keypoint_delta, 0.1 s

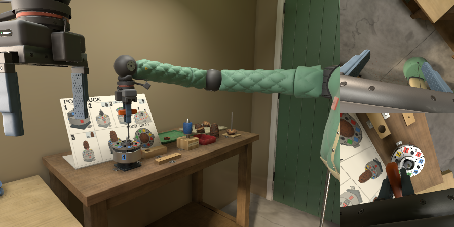R -173 165 911, 0 100 0, 48 0 -88, 15. L -169 55 326, 0 100 0, 30 0 95, 110. Base. Camera 350, 0 16 99, 100 1 0

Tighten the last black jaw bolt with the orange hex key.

R500500499496501484506500518 L500500500
